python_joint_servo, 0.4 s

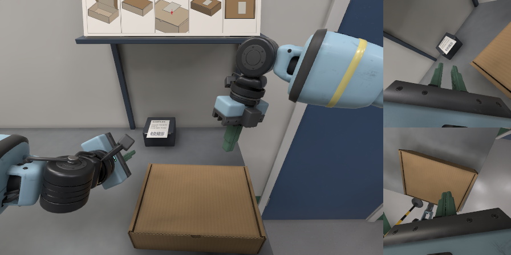R joints 126 26 -95 83 113 -88 32, 526 -90 207, -11 18 -98, 42 -88 -21, 0. L joints 130 46 -122 128 16 -63 43, 562 174 164, 89 -14 -44, -46 -42 -78, 21. Torso joints 442. Base. Head 0 36. Camera 181 0 511, 81 0 -59, 0 -100 0
right.servo_j([2.199, 0.446, -1.650, 1.447, 1.968, -1.530, 0.552])
right.gripper.move(0.000)
left.servo_j([2.263, 0.807, -2.134, 2.237, 0.287, -1.105, 0.743])
left.gripper.move(0.021)
torso.move(0.442)
base.move(0.000, 0.000, 0.000)
head.move(0.000, 0.627)

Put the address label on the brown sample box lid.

right.gripper.move(0.005)
left.servo_j([2.197, 0.840, -2.179, 2.120, 0.004, -0.914, 0.657])
left.gripper.move(0.025)
